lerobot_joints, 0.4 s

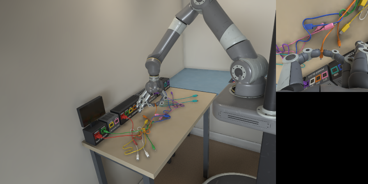R joints 23 36 35 115 -41 41 -34, 553 61 61, 4 5 -100, 58 81 6, 5, tips 0 -17 157, 30 110 169, 0 12 159, -30 109 168. Torso joints 746. Base. Camera -143 940 653, 63 -67 -40, -76 -64 -13
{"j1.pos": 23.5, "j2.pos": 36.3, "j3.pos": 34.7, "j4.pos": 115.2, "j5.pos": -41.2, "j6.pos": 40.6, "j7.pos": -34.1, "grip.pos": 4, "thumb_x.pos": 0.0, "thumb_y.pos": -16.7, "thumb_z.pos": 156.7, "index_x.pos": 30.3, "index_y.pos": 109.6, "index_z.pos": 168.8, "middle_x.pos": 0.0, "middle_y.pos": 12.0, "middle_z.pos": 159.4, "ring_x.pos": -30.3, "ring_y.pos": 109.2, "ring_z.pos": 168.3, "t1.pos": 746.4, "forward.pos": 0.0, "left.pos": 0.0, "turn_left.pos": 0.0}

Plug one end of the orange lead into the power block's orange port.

{"j1.pos": 43.3, "j2.pos": 44.5, "j3.pos": 46.6, "j4.pos": 110.4, "j5.pos": -41.9, "j6.pos": 44.2, "j7.pos": -70.2, "grip.pos": 0, "thumb_x.pos": 0.0, "thumb_y.pos": -0.8, "thumb_z.pos": 146.5, "index_x.pos": 30.3, "index_y.pos": 99.8, "index_z.pos": 174.4, "middle_x.pos": 0.0, "middle_y.pos": -15.0, "middle_z.pos": 140.3, "ring_x.pos": -30.3, "ring_y.pos": 95.4, "ring_z.pos": 175.4, "t1.pos": 746.7, "forward.pos": 0.0, "left.pos": 0.0, "turn_left.pos": 0.0}
